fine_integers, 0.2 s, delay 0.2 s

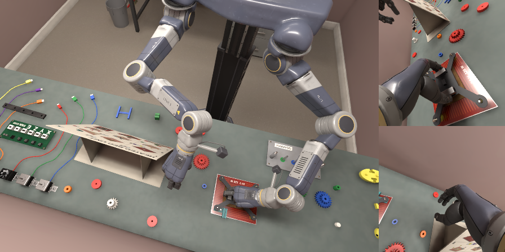R 580 100 213, 0 0 -100, 100 0 0, 28, tips 15 25 125, 23 69 125, 6 68 125, -10 40 66, -22 39 59. L 489 324 45, 1 0 -100, -29 96 0, 77, tips 14 -3 125, 23 -95 127, 6 -94 125, -10 -43 56, -22 -41 51. Base. Camera 726 193 921, -42 -21 -88, -50 86 3
58047,9995,21279,22247,22165,24,2846,1514,2475,12482,2332,6863,12546,588,6780,12531,-980,3975,6597,-2162,3914,5935,48898,32396,4535,-4651,30918,-5,7672,1450,-274,12486,2344,-9507,12697,597,-9384,12536,-1003,-4316,5562,-2166,-4149,5101,0,0,0

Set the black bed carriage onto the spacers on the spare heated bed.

58019,10008,21311,22243,22159,30,2881,1443,2439,12481,2328,6807,12545,585,6787,12528,-981,3976,6569,-2134,3875,5905,44854,31228,4608,-4644,30965,-42,6223,1524,-2982,12307,2352,-8790,12805,642,-7525,12345,-1035,-4262,5573,-2122,-4148,5106,-2,1,2
